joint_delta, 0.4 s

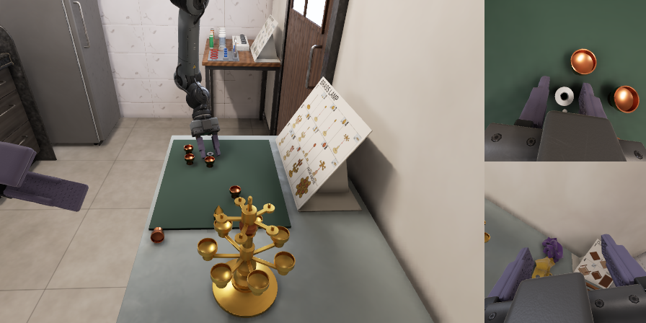R joints -38 12 3 134 -22 -11 -40, 398 -170 430, 89 42 -17, 38 -48 79, 94. L joints -5 53 -103 50 53 18 70, 95 466 28, 52 -37 -77, -58 -81 0, 42. Torso joints 726. Base. Camera 651 -263 597, -42 72 -55, 85 52 3

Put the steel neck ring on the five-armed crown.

L500500500500499500500471 B500500500
